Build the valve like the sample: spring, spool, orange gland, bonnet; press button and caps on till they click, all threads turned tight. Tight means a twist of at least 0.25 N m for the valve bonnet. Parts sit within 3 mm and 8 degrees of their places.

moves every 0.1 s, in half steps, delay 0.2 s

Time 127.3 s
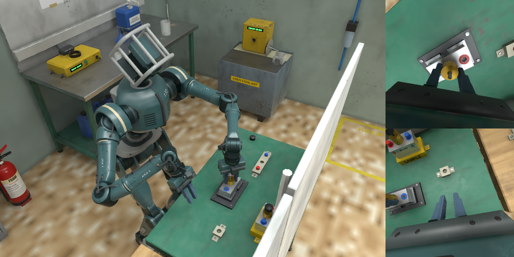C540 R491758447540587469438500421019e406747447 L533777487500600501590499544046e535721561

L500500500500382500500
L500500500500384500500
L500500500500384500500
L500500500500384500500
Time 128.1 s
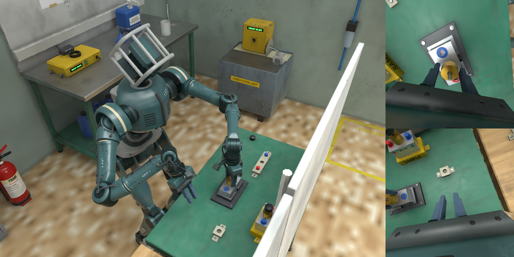C540 R491758447540586469438500421019e406747447 L533777486500600501457499590046e535721561

L500500500500386500500
L500498500500384500500
L500500500500384500500
L500500500500384500500
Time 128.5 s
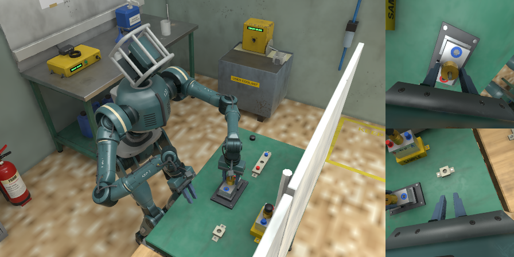C540 R491758447540587469438500421019e406747447 L533777486500600501405499530046e535723561

L500500500500384500500
L500500500500384500500
L500500500500386500500
L500500500500384500500
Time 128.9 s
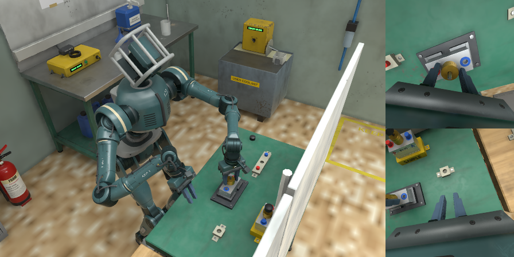C540 R491758447540586469438500421019e406747447 L533777486500600501419500441046e535724561

L500500500501384502500
L500500500501384502500
L500500500502384499500
L500500500502384499500
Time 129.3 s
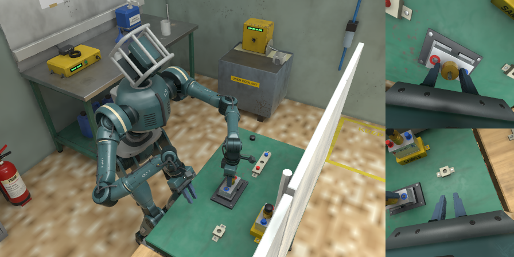C540 R491758447540586469438500421019e406747447 L533777486499600500488500401046e535725561

L500500500500384500500
L500500500500384500500
L500500500500384500500
L500500500501392502500
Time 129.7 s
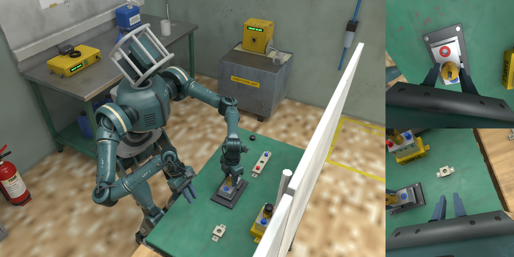C540 R491758447540587469438500421019e406747447 L533777486500600501565500424046e535726561

L500500500501430502500
L500500500500472500500
hold
hold
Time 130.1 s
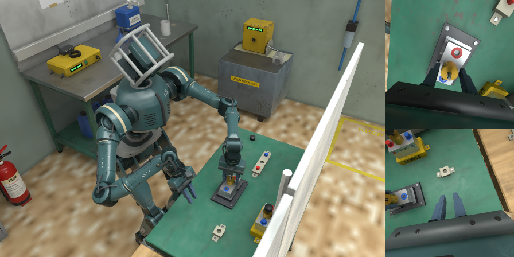C540 R491758447540587469438500421019e406747447 L533777486500600501594501467046e535726561

L500500500500546500460
L500500500500592500460
L500500500500616500460
L500500500500616500500
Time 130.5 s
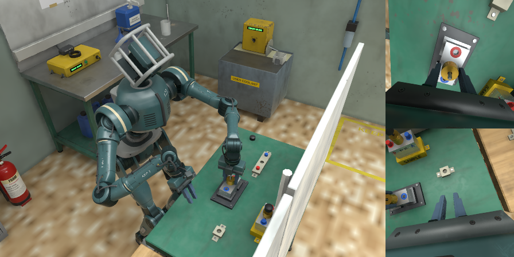C540 R491758447540587469438500421019e406747447 L533777486500600501580501440038e535726561

L500500500500616500500
L500500500500616500500
L500500500498616501500
L500500500498616501500
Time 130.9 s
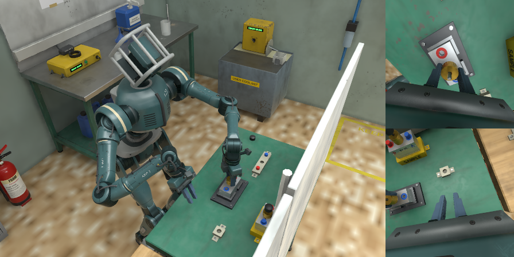C540 R491758447540587469438500421019e406747447 L533777486500600501509501400037e535725561

L500500500498616501500
L500500500498618501500
L500500500498616501500
L500500500498616501500
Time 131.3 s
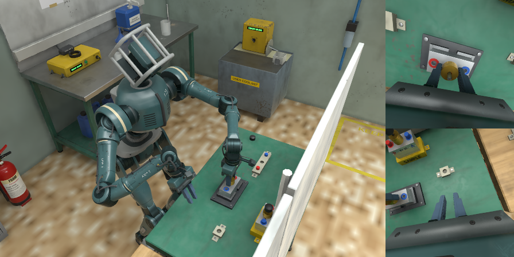C540 R491758447540586469438500421019e406747447 L533777486500600501433501426037e535724561

L500500500498616501500
L500500500498616501500
L501500502498616501500
L501500502498616501500
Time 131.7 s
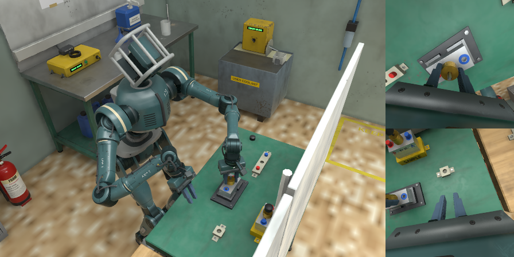C540 R491758447540586469438500421019e406747447 L533777486500600501400500499037e535723561

L501500502498616501500
L501500502500616500500
L501500502500616500500
L501500502500616500500
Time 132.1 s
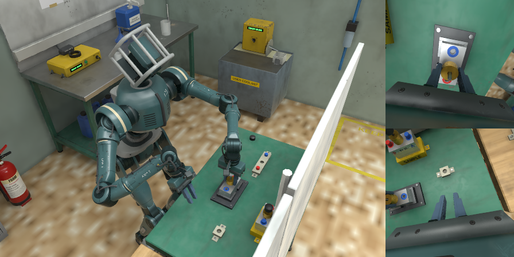C540 R491758447540586469438500421019e406747447 L533777486500600500424500565037e535722561

L501500502500616500500
L503500501500616500500
L502500499500616500500
L502500499500616500500
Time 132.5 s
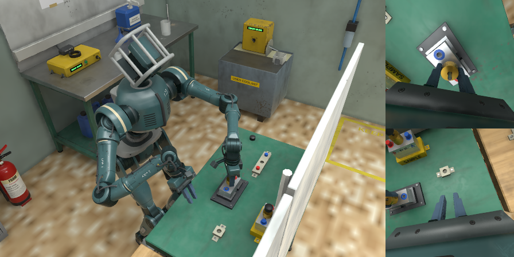C540 R491758447540587469438500421019e406747447 L533778486500600501497499600037e536722561

L500500500500616500500
L500500500500616500500
L500500500500616500500
L500500500498608501500
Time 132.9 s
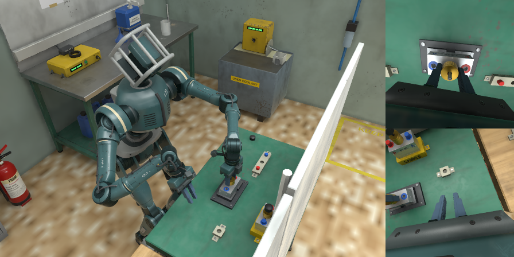C540 R491758447540586469438500421019e406747447 L533778487500600501578499562037e536721561

L500500500498570501500
L499498498500528500500
L499498498500506500500
hold
